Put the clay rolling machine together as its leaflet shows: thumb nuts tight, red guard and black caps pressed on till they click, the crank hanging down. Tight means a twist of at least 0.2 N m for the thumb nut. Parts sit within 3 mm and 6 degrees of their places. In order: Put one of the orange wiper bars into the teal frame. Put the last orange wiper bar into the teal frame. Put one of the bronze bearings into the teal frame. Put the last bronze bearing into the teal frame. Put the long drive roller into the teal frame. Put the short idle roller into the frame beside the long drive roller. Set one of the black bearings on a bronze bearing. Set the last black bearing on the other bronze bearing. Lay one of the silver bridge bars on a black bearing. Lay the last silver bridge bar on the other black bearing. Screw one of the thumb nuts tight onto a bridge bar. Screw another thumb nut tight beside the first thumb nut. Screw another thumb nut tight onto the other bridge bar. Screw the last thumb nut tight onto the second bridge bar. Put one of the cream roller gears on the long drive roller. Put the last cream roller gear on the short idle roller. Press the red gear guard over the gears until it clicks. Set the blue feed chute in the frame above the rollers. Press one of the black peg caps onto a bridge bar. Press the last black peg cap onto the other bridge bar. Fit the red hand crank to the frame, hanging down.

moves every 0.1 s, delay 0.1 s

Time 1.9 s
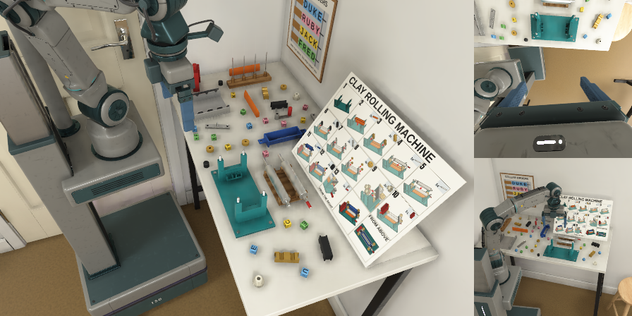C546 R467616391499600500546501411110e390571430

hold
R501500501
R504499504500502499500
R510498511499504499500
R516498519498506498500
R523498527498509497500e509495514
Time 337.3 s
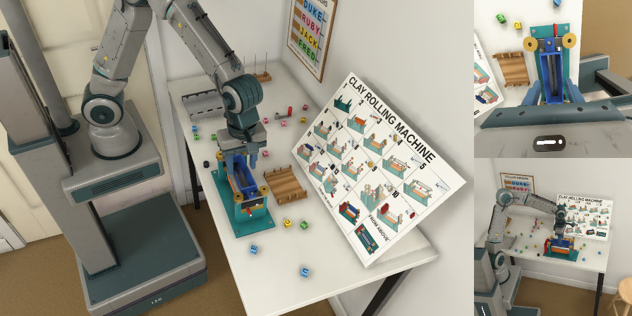C546 R499671403499600500406499467050e444576462

hold
hold
R497488504500501500482
R493475509
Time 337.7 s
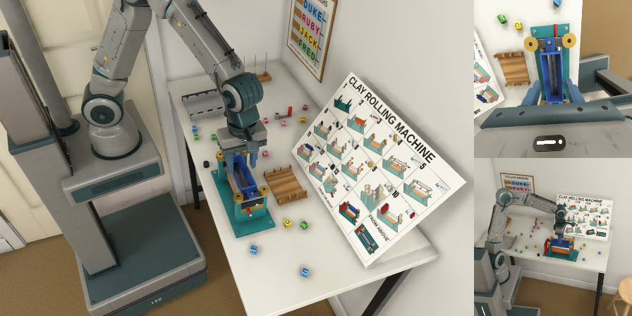C546 R500670403499600500406499467050e444576462

R484465518500502500500
R476464527500503500500
R468475537500503500500
R463492542500503500500
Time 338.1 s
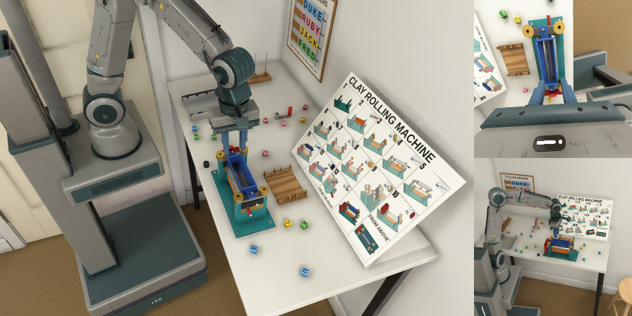C546 R493657411500600499405499470032e429570463

R465514540501503500500
R470532535501503501500
R479547527500503501500
R485554519500503500500
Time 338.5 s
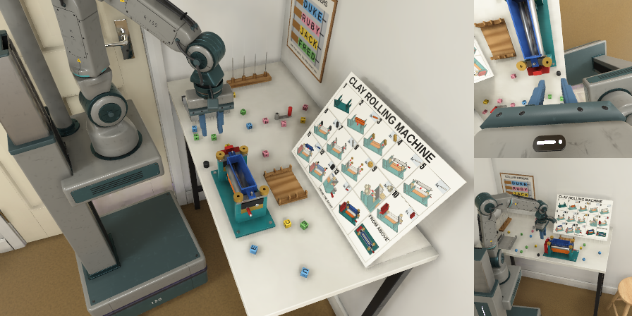C546 R479662427500600500403500474032e405565455

R489553513501503500500
R492547509
R496534505500501500500
R498521502
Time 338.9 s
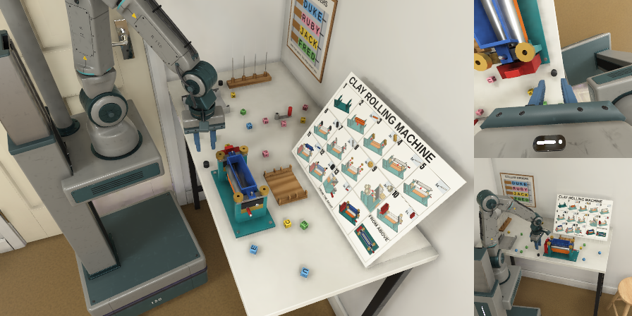C546 R474684434499600500402499478032e415566461

R499509500
R500503500
hold
hold
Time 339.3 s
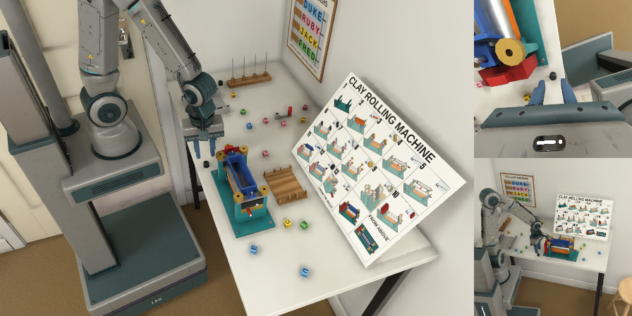C546 R473690434499600500402499478032e420568464

R500507500
R500515500
R500519500
R500518500
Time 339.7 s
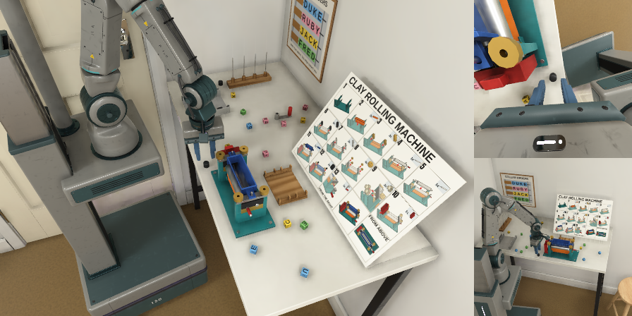C546 R473693434499600500402499478032e424568465

R500514499
R500510499
R500506500
hold
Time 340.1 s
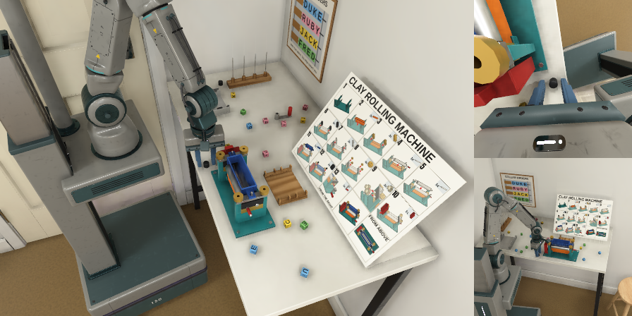C546 R473699434499600500402499478032e431571467

hold
R500500500500500500468
hold
hold
